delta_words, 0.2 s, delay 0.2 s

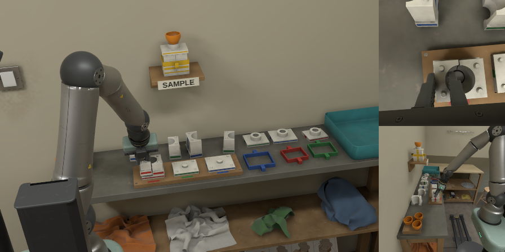R -209 859 1315, -5 91 40, 99 0 14, 19. Base. Camera 936, -3 49 87, 100 6 0

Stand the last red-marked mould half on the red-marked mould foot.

R right 2 down 8 tipaway 0 close 9
